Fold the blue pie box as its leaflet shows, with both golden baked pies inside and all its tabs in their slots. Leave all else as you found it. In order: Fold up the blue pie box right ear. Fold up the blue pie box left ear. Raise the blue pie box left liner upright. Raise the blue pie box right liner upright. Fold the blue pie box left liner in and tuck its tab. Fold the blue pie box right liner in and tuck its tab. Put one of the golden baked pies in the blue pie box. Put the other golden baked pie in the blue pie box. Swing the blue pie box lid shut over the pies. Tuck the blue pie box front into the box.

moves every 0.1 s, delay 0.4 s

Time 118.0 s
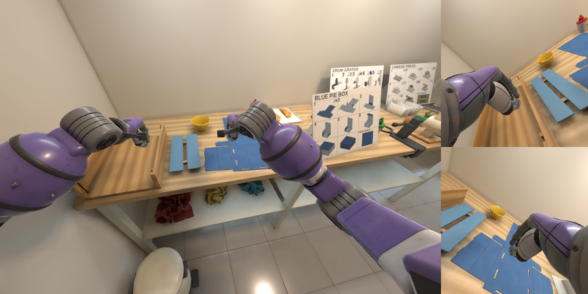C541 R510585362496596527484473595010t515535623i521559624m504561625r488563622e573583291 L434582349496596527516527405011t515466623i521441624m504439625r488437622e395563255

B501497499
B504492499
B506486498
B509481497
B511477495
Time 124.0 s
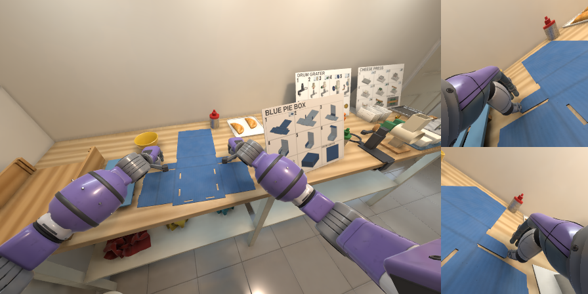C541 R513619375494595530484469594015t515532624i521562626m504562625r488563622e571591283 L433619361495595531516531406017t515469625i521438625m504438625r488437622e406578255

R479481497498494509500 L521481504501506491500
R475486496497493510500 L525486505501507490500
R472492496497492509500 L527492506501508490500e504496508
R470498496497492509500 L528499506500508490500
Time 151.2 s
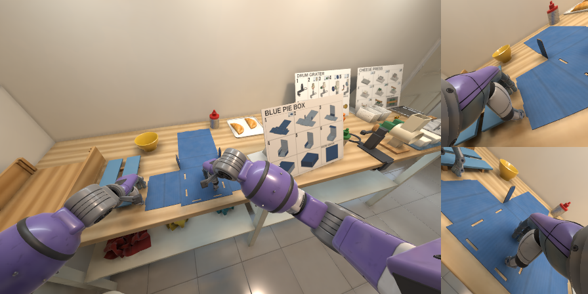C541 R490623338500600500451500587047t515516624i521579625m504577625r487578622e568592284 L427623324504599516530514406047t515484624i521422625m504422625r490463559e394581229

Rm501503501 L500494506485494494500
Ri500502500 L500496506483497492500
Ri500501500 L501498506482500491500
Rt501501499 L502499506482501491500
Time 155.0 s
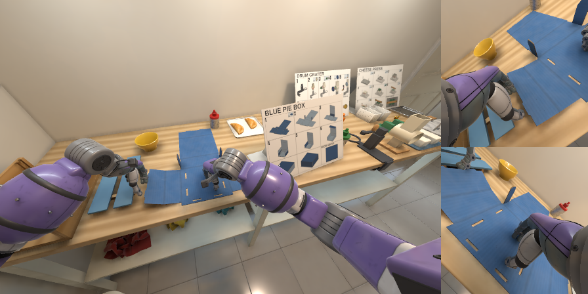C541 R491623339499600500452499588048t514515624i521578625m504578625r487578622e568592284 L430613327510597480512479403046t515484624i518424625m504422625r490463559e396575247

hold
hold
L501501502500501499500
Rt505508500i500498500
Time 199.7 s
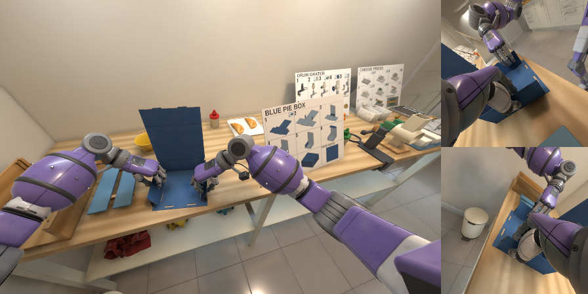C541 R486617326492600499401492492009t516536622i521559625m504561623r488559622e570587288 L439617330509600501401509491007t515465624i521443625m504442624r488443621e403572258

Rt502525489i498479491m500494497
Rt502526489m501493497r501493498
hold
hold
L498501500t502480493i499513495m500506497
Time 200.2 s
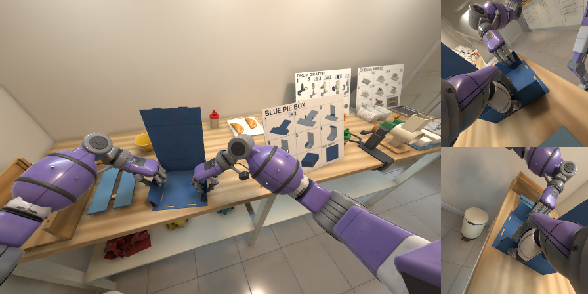C541 R486617325492600499401492491007t515535623i520557625m504558623r487557622e570587288 L439617330509600501401509491007t515465624i521443625m504442624r488443621e403572259

L498500500t500493498i500505498m500502499r500501500
L497499500t500501500i500499500m500499500r500499500
L497498500t500501500i500499500m500499500r500499500
L497492500t500502500i500499500m500499500r500498500
L498486500t500503500i500499500m500499500r500498500
L499477500t500506500i500495500m500495500r500493500
L499471499t500511500i499488499m500488500r500491500
L496474495500495500500t500515501i499484500m500486501r500486500
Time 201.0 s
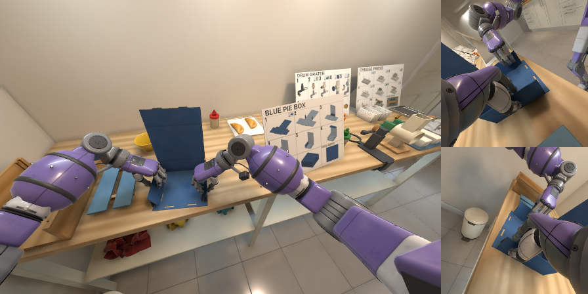C541 R486617325492600499401492491007t515535623i520557625m505558623r487557622e570587288 L439616330509600501401509492011t515466624i522440626m504440625r487441622e403572258

R499501501 L493482490499488501500t500518501i499483500m500484501r500484500
R496501506500499500500 L490488486499484501500t500514500i500487500m500487500
R492501513500498500500 L488491485500482500500m500491500r500490500
R488501519500496500500 L487493484499481500500
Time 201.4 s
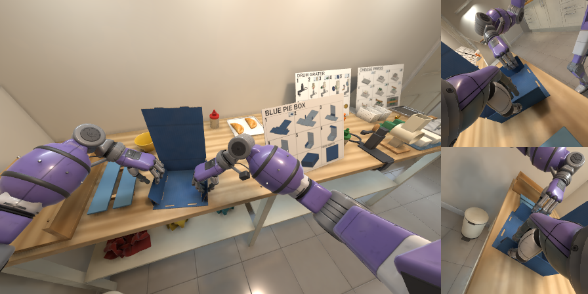C541 R486617326492600499401492491007t515535623i520557625m505557623r488556621e570587288 L438606329509600502401509491028t515474624i521431625m504432625r487433621e400568257

R486501522500496500500 L487492484499482500500e481492469
R485501523500496500500 L488491484500482501500
R485501523500495500500 L488492484500482501500
R485501523500495500500 L487492484499481500500
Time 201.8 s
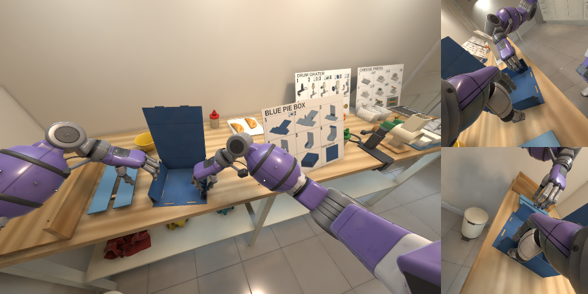C541 R484617329492600499401492489007t515534623i520557625m505557623r488555621e565586291 L433601323507600503406507467059t515490624i521416625m504416625r487417622e392568246

R485501524501496500500 L488492485499482500500
R485501524501496500500 L492494490500488500500
R487501522501496500500 L496498495500494500500
R492501513
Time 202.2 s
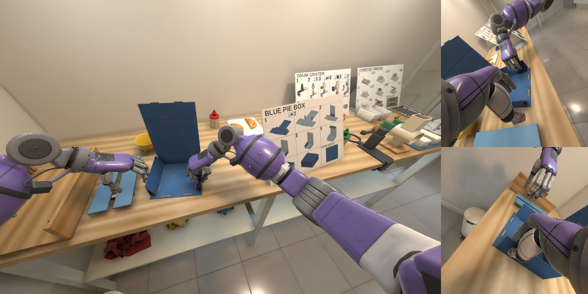C541 R478618339493600497402492482007t516534624i520557625m505557623r488555621e554581298 L428598317504600504418506443060t515491624i521415625m504416625r487415622e384564233

R497501505
Rt500527489i500479490
R500501500500500500500
hold
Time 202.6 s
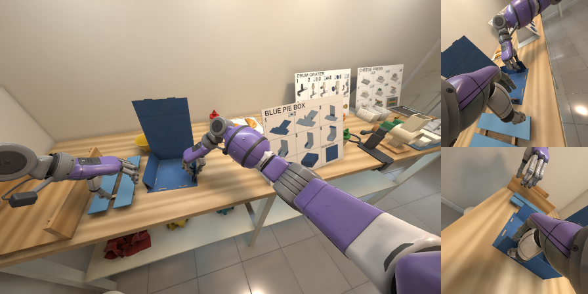C541 R472618348493600497403492477007t516534624i520557625m505557623r488555621e544576302 L425596313504600504428506431060t515491624i521415625m504416625r487415622e382561227

hold
hold
Le504510502
Le509521503
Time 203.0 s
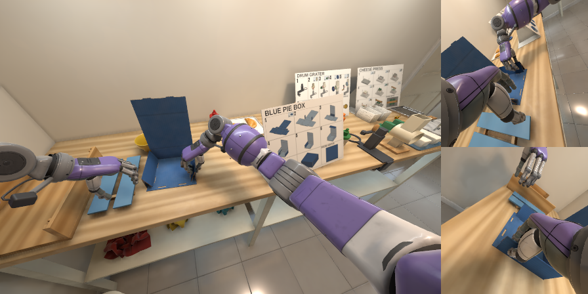C541 R472617348493600497403492476007t516534624i520557625m505557623r488555621e544575302 L425596313504600504428506431060t515491624i521415625m504416625r487415622e382562227

L500500500e514527504
Rm500494497r500497499 Le517528506
R500501500 Le518527507
Le521529509
Le520524509
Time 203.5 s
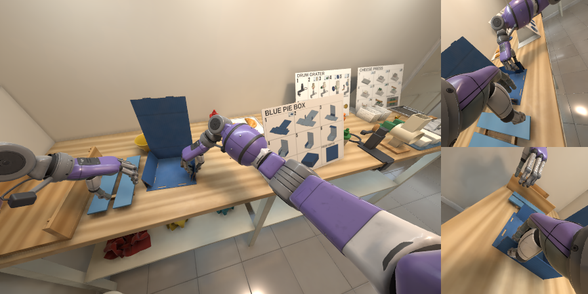C541 R472617348493600497403492476007t516534624i520557625m505557623r488555621e544575302 L425595313504600504428506431060t515491624i521415625m504416625r487415622e386568228

hold
hold
hold
hold
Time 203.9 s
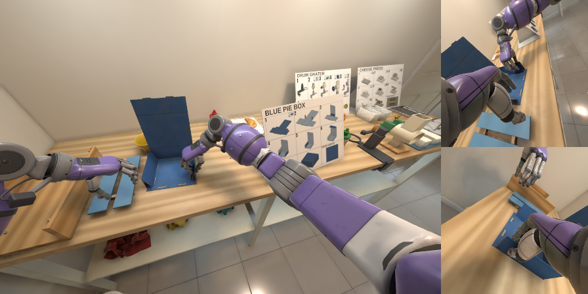C541 R472617348493600497403492477007t516534624i520557625m505556623r487555621e544575302 L425595313504600504428506431060t515491624i521415625m504416625r487415622e394580231

R501500500t499515495i500488495m500497498r500498499
R501499500t500501500i500499500m500499500r500499500
R502498500t500499500i500501500m500501500r500501500
R502497500t500499500i499502500m500502500r500502500
R501494500t500499500i500502500m500503500r500503500
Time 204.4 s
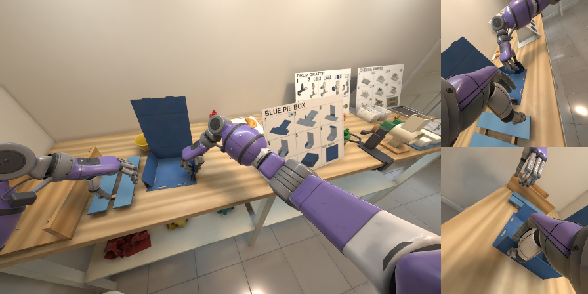C541 R472617348493600497403492476007t516534624i521557625m505556623r487555621e544575302 L425596313504600504428505431060t515491624i521415625m504416625r487415622e394581231

R501488501t500498500i500502500m500503500r500503500 L500500499
R500478501t500493500i500509500m500509501r500512500 L496500493500497500500
R502471499500501500500t500488500i500514500m500515502 L492500485499494501500
R510470492500508499500t500484500i500518500m500519502r501515500 L485499473499490501500e492499468
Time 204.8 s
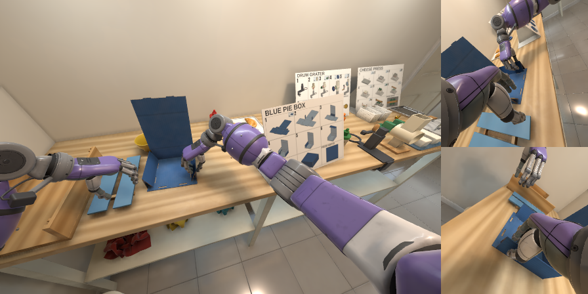C541 R473616348493600497403492476012t516532624i520559625m505558623r487557621e545575302 L425596313504600504428505431060t515491624i521415625m504416625r487415622e394580231

R521475484500517497500t500483500i500518500m500520501r501516501 L480498464499487500500e491497456
R531480477499524496500t500483500i500517500m500518501r500520500 L479498460499486500500e493494450
R536481473499528496500m499511500 L478498460499485501500e497494451
R538483472499530496500r500509499 L478499460498485501500e503497452
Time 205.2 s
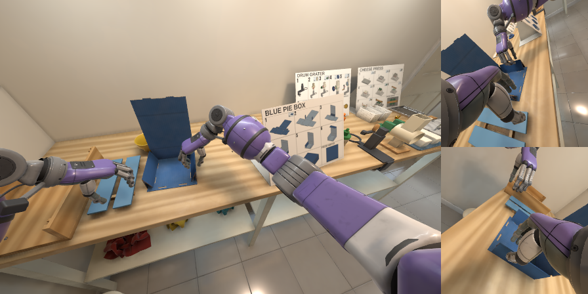C541 R474605347493600498402493481038t515520624i520573626m505574625r487570621e549574303 L422595306503600504434504425060t515491624i521415625m504416625r487415622e392580223

R539483473499530496500r500504500 L478499460498485500500e510502456
R542483480499524497500 L477498460498485500500e516506459
R545487486499518499500 L477500460498485501500e521510463
R548488491499515500500 L477499460498485501500
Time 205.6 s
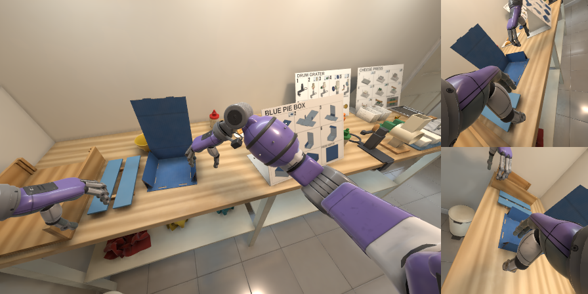C541 R487598338498600499401498514070t515505624i520589626m504591625r487589622e564577299 L413595292502600503449504414060t515491624i521415625m504416625r487415622e391578207

R549489491499514499500 L477499460498485501500
R549489491499514499500 L477499460498484500500
R549488491499514500500 L478499462498485500500
R549488492499514500500 L484499471498489500500
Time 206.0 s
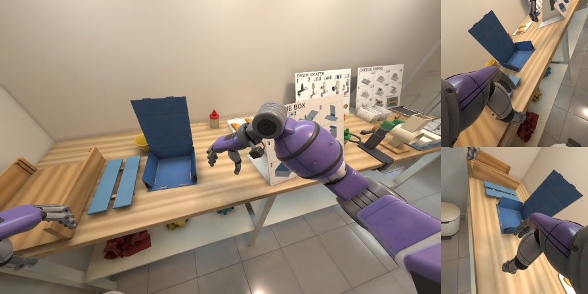C541 R505592331500600500411500546072t515503624i521590626m504591625r488592622e582578290 L404594275501600502469502405060t515491624i521415625m504416625r487415622e397581189

R549489492500514499500 L490500482498493501500
R549489492500514499500e537470462 L495501492
R546489492499513500500e530472462
R528493494499508500500e516484477
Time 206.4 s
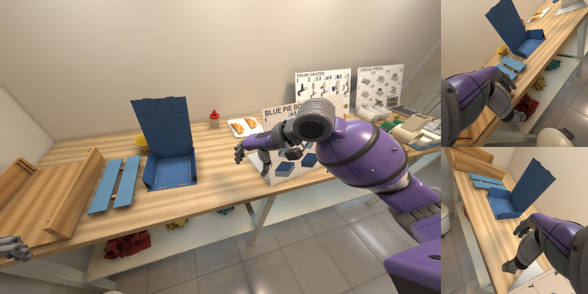C541 R528586326500600499424500566072t515503624i521590626m504591625r488592622e605569276 L394593258500600501492501400060t515491624i521415625m504416625r487415622e409585176

R510497498
R501500501500501499500
hold
hold
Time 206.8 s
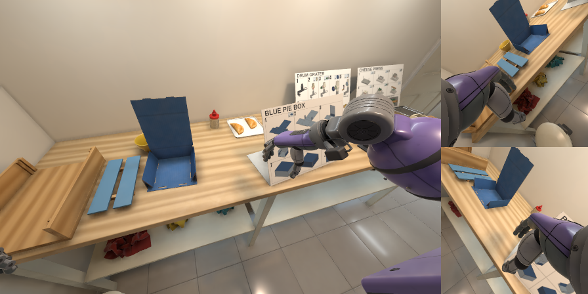C541 R546582323500600499437501577072t515503624i520590626m504591625r487592622e617558262 L393593256499600500495500400060t515491624i521415625m504416625r487415622e410585175

hold
hold
R500500500 L500500500 B501499498
B505496493
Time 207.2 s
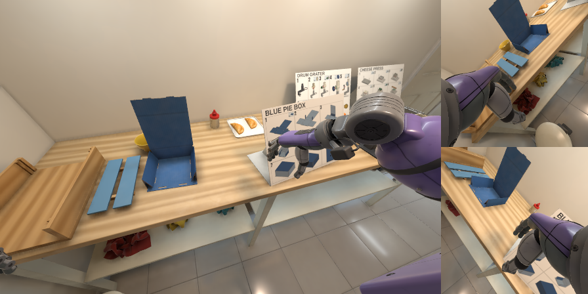C541 R546582323500600499437501578072t515503624i520590626m504591625r487592622e617558262 L393593255499600499494499400060t515491624i521415625m504416625r487415622e410585174

B510491486
B515486478
L501500502500500500500 B519481470
B523476463
B527472457
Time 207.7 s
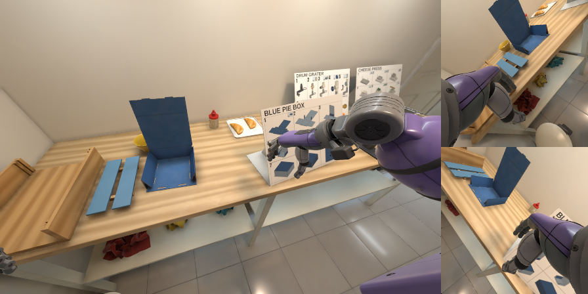C541 R546581323501600499437501578072t515503624i520590626m504591625r487592622e618558263 L393593256499600500494500400060t515491624i521415625m504416625r487415622e411585177

B531469451
B534466447
B536463443
B538461439
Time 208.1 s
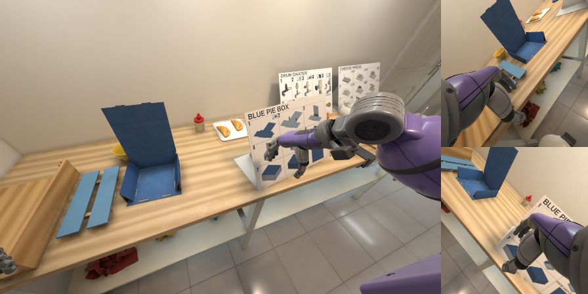C541 R546581323500600499437501578072t515503624i520590626m504591625r487592622e619558262 L393593256500600500494500400060t515491624i521415625m504416625r487415622e411585178

B539459437
B539459438
B539459437
B538460438
